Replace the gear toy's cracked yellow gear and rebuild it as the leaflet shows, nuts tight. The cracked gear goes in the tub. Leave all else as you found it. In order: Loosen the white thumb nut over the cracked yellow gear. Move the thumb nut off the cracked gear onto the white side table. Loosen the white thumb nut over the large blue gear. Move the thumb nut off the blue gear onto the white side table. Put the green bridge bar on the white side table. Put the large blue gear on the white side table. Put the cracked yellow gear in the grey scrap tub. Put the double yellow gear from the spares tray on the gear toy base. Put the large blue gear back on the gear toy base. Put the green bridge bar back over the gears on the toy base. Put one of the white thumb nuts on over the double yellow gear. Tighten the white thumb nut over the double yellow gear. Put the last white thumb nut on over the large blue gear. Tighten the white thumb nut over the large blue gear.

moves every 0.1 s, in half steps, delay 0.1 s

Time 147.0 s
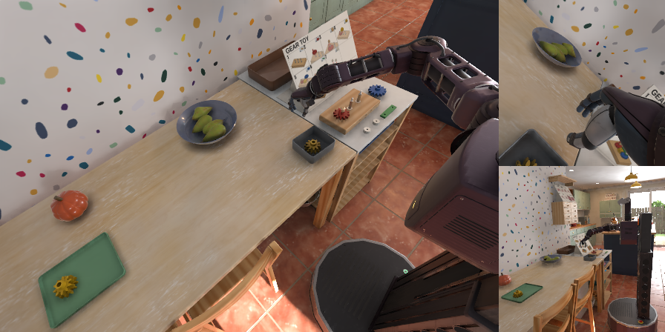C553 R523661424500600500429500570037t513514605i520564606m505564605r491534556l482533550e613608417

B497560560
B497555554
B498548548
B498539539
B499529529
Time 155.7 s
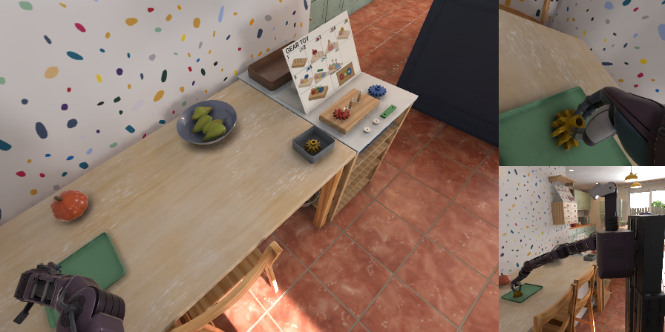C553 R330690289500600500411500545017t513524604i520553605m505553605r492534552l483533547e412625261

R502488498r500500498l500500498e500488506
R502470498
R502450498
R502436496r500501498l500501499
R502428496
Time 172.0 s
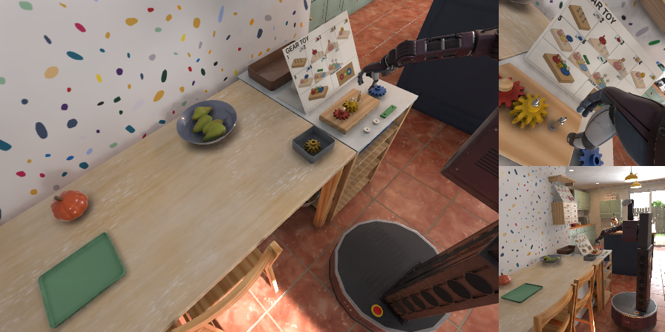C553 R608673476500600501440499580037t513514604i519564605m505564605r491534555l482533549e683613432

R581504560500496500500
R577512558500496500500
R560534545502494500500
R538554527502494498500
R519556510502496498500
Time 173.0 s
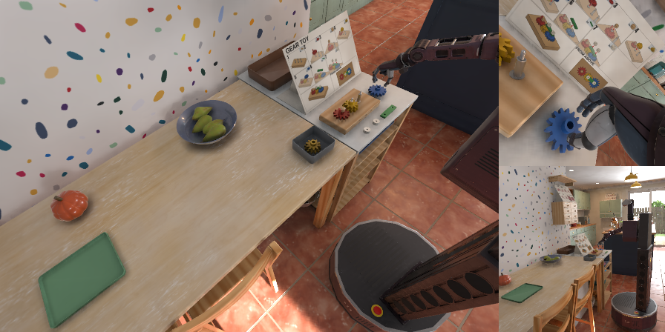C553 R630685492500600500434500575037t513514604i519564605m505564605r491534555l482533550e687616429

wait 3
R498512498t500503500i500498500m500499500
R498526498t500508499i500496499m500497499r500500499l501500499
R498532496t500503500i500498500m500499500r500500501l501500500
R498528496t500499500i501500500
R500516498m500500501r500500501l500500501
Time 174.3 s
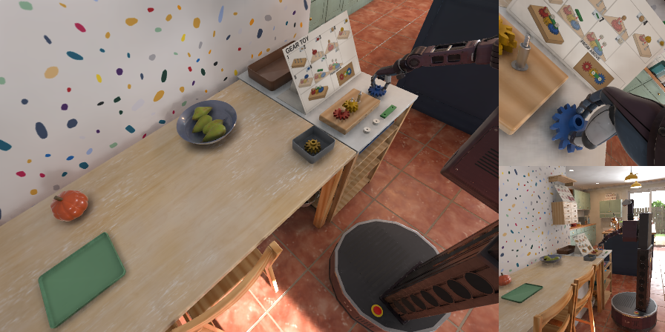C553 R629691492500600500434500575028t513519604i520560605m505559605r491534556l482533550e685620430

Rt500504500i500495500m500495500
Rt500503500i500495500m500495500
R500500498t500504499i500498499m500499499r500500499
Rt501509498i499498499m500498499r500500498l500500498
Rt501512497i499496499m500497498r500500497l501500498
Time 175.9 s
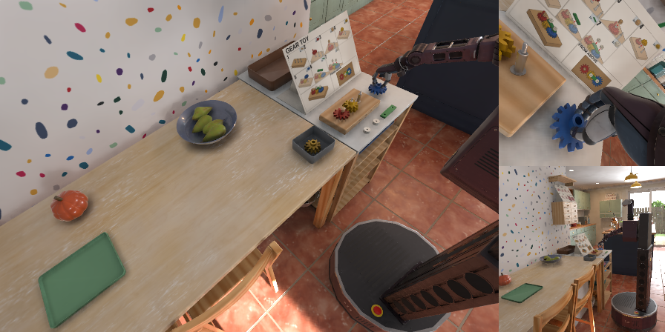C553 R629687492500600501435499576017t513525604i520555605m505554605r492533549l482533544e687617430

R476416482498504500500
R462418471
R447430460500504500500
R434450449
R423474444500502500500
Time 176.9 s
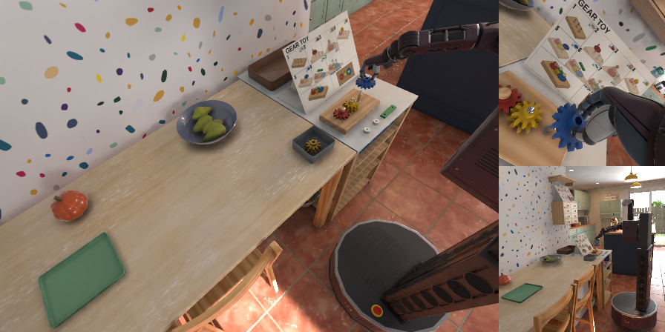C553 R604665474500600501439499579017t513525604i520555605m505554605r492534548l482534543e681609433

R496512496
hold
hold
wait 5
R500500498
R500504498
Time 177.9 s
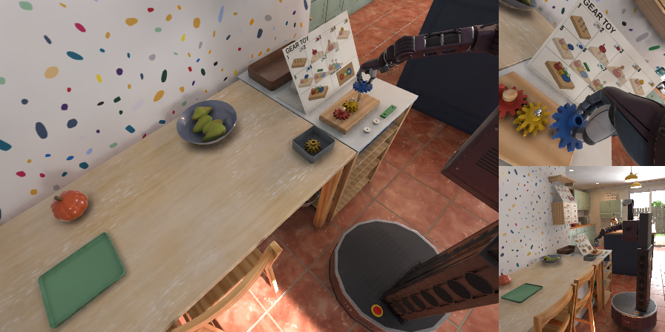C553 R602668473500600501439499579017t513525604i520555605m505554605r492534548l482534543e680610433

R500508498
R500510498
R500510498
R498510498
R498510498
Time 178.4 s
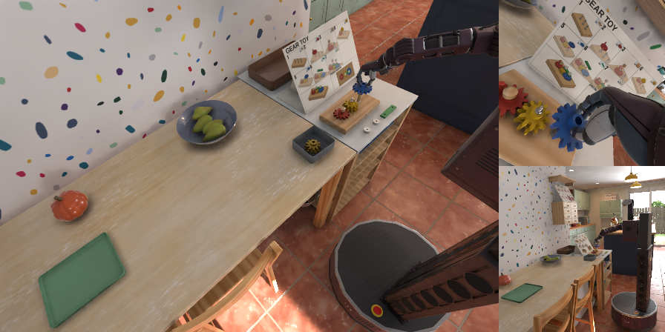C553 R602670473500600501439499579017t513525604i520555605m505554605r492534548l482534543e679611433

R500510498
R500510496
R500510496
R500510498
R500510498
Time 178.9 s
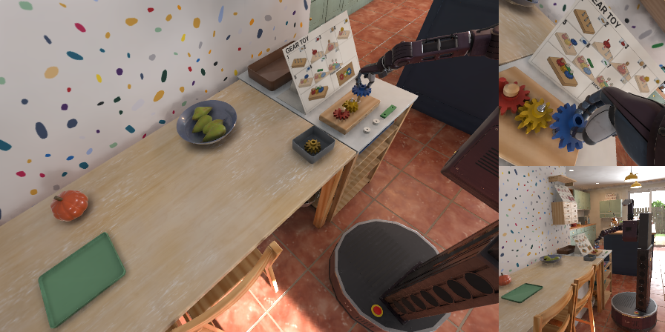C553 R602673473500600501439499579017t513525604i520555605m505554605r492534548l482534543e679613433

R498510498
R498510498
R500510498
R500510498
R500510498
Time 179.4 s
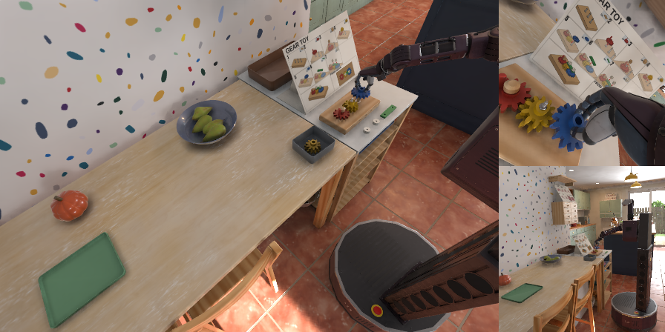C553 R602676473500600501439499579017t513525604i520555605m505554605r492534548l482534543e678614433

R500510498
R500510498
R500508496
R500504496
hold
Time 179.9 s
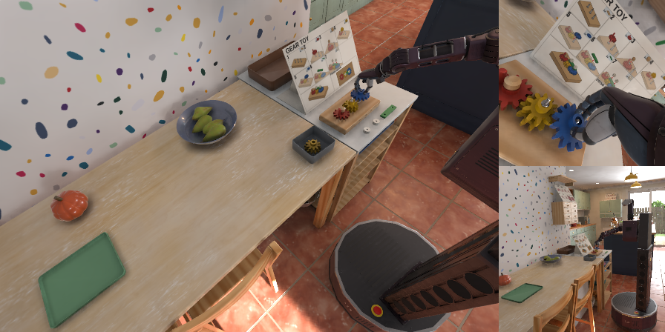C553 R602679473500600501439499579017t513525604i520555605m505554605r492534548l482534543e678616433

hold
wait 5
R500502498
R500506498
R500508498
R500508498
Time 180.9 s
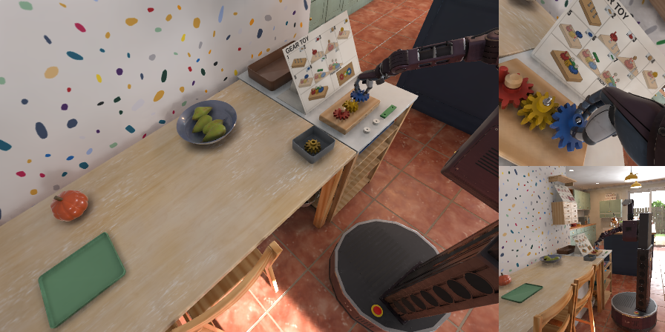C553 R602680473500600501439499579017t513525604i520555605m505554605r492534548l482534543e678616433

R500508498
R500510498
R500510498
R500510498
R500506498
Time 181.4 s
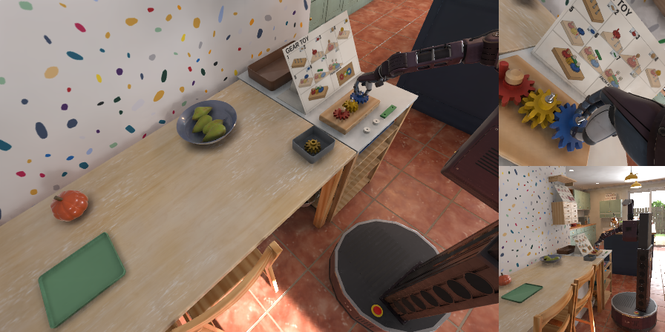C553 R602683473500600501439499579017t513525604i520555605m505554605r492534548l482534543e677618433

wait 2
Rt500506498i499497499m500498499r500501500
R500502498500498500500t500499500i500499500m500499500r500500499
Rt500498500i500502500m500502500r500499500
R500498498t500496500i500504500m500505500r500499500
R498482498t500492500i500509500m500510500r500500502l500500501
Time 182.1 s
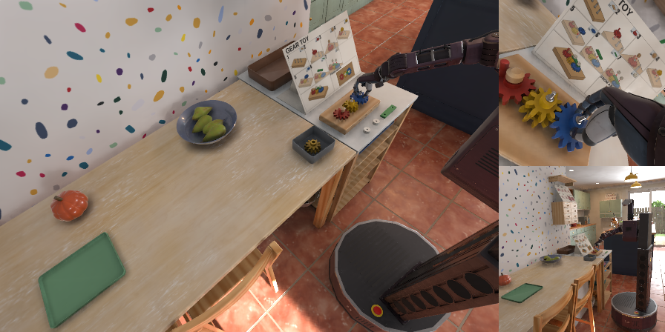C553 R602684473500600501438499579019t513523604i520556605m505554605r492534547l482534543e677618432

R500464496500498500500t500491500r500500503l500500503
R511450493t500495500i500504500r500501504l500499502e520470500
R527446486r500500504l501499504
R552460476500498500500r500499503
R575478466r500499503l501499503
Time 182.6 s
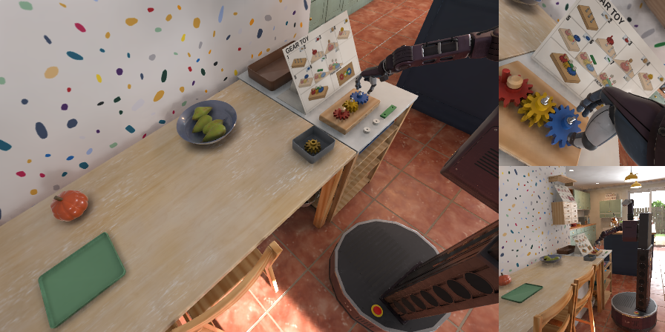C553 R605675472500600501438499578036t513515604i520564605m505564605r492534552l482533546e682613432

R589496461500496500500
R591508458l500500502
R583528461500496498500r500500501
R571550466498496498500
R548568476498496500500
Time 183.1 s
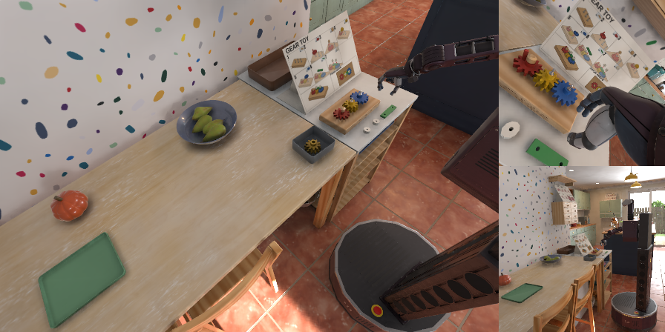C553 R626675463500600501436499577036t513515604i520564605m505564605r492533555l482533550e701611423

R527576486
R511564493500498500500
R502544496
R498522498
hold
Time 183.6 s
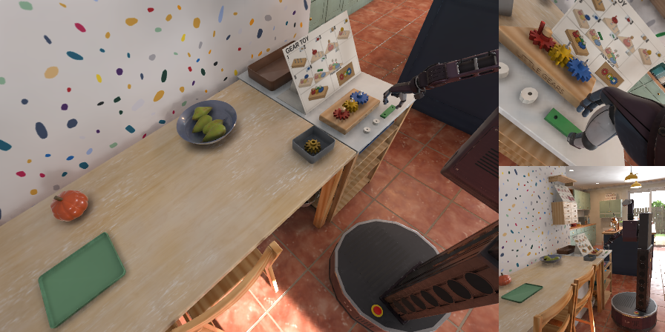C553 R633690460499600501434499575036t513515604i520564605m505564605r492533555l482533550e704615420

hold
hold
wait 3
R500514498t500503500i500498500m500499500
R500528498t501508499i499496499m500496499r500501499l500500498e489506507
R498534498t500502500i500499500m500499500r500501500l500500499
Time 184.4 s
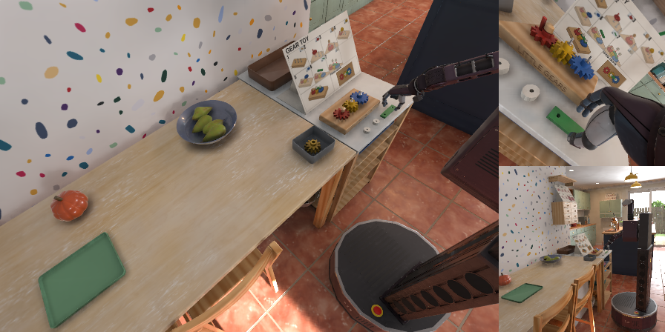C553 R633693460499600501434499575034t513516604i520563605m505563605r492533555l482533550e703616420

R498528500500502500500t500499500m500499500l500499500
R498516498r500500501l500500501
R500506498
hold
Rt500504500i500495500m500495500
hold
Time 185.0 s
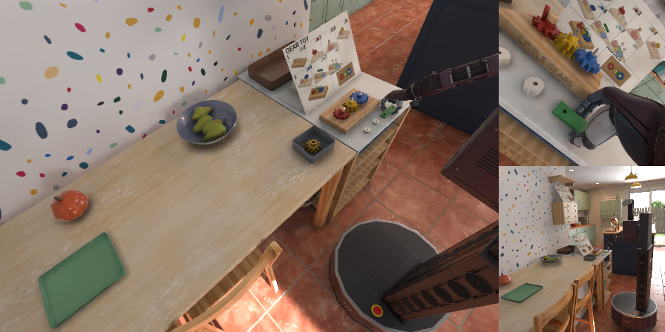C553 R633698460499600501434499575033t513517604i520562605m505562605r492534555l482533550e701618422

Rt500504500i500495500
Rt500504500i500495500m500496500
hold
Rt500504500
Rm500499499
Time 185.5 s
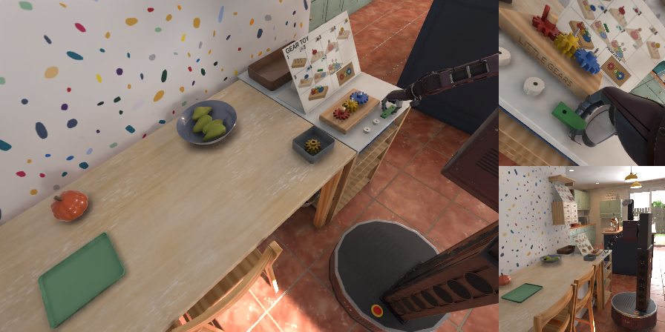C553 R633698460499600501434499575022t513521604i520556606m505556605r492534555l482533550e701618422

Rt500508498i499496499m500497499r500500498l500500498
Rt501512497i499495498m500495498l501500498
Rt501511497r500500497
Rt501512497i499493498m500493498l501500498
Rr500500498
Rr500500498l500500498
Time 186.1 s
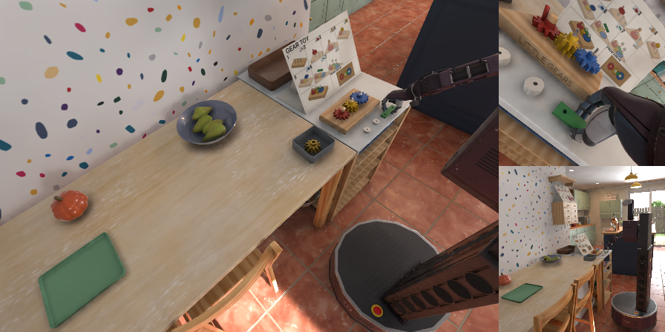C553 R633698460499600501434499576020t513523604i520555605m506555605r492534552l483533547e701618422

Rr500500498l500500498
R500490498
R500472498m499494498r500500498l500500498
R496450500
R492436501
R480424504r499501498l500501499
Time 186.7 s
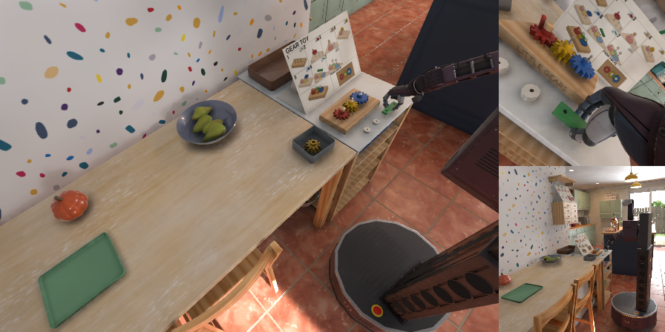C553 R632691460499600501435499576020t513523604i520555605m505555605r492534549l482533544e703616421

R466414507
R445416511
R425434514
R407456520
R397480520e414498547
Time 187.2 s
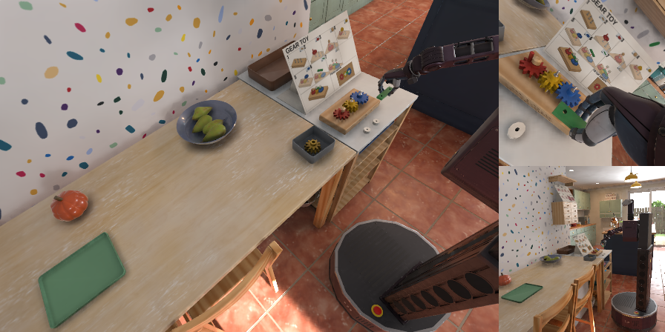C553 R620673463499600500434499575020t513523604i520555605m505555605r491535548l482534543e699611424

R397494520e411504541
R403498520502498500500e412508533
R423504514
R454514508
R480518502
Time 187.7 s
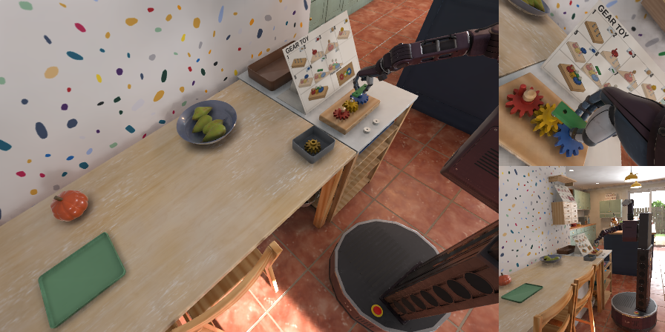C553 R597673467500600500434500575020t513523604i520555605m505555605r491535548l482534543e678612433

hold
R500504498
hold
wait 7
R498500498
R498502498500498500500
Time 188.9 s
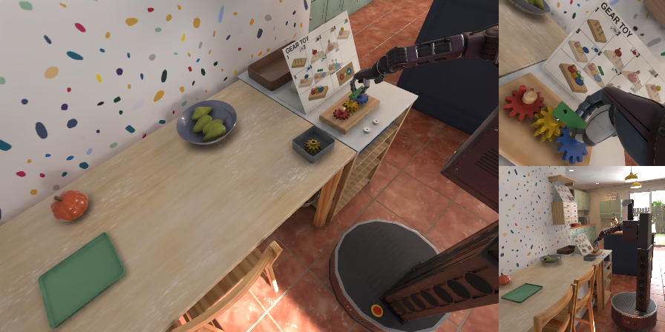C553 R596675468500600501434499575020t513523604i520555605m505555605r491535548l482534543e675614434

R498506498
R500508498
R500508498
R500508498
R498510498
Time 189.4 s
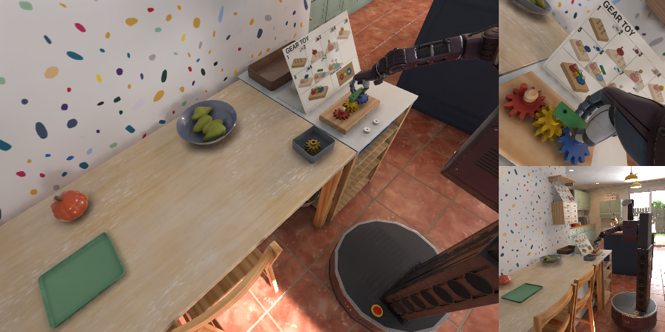C553 R596677468499600501433499574020t513523604i520555605m505555605r491535548l482534543e675615434

R498510496
R500510496
R500508498
R500508498
R498506498
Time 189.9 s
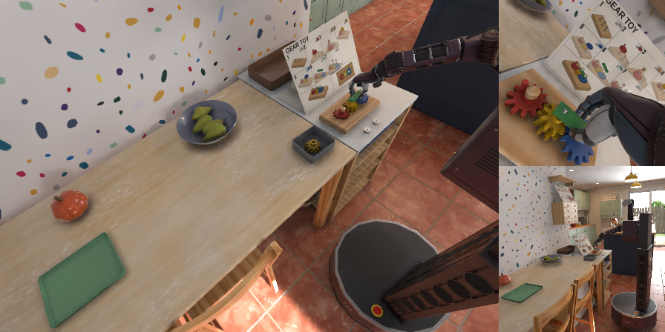C553 R596680468500600501433499574020t513523604i520555605m505555605r491535548l482534543e675616434

hold
R500502498
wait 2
Rt500506499i500497500m500497499
Rt500499500i500499500m500499500
R500502498500498500500t500498500i500502500m500502500
R500498498t500496500i500504500m500504500
R500480496500496500500t500493500i500509500m500509500r500500502l500500501
R501460490500492500500t500494500i500507500r500498503l500499503
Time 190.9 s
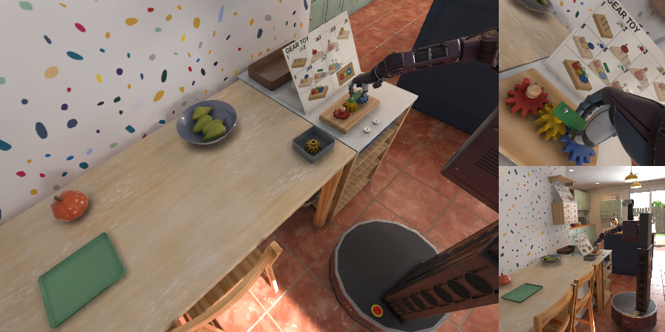C553 R596680468499600501432499574026t512519605i520558606m505558605r491535548l482534543e675616434

R505458463500484500500t500497500m500505500r500499505
R513468433500478500500m500501500r500500503l500499505
R516482406500474500500r500500502e543486488
R519496392500474498500r500500502e543494486
R519516388500474498500e537504487
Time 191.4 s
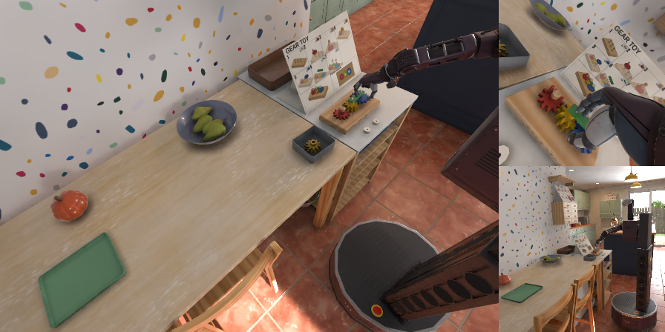C553 R599672454499600501421499561036t512515605i520564605m505564605r491533553l482533549e682612432

R519538392500472500500r500500502l501500501
R514562421498472500500
R510580447498474500500
R504574476498482500500
R501556490500488500500
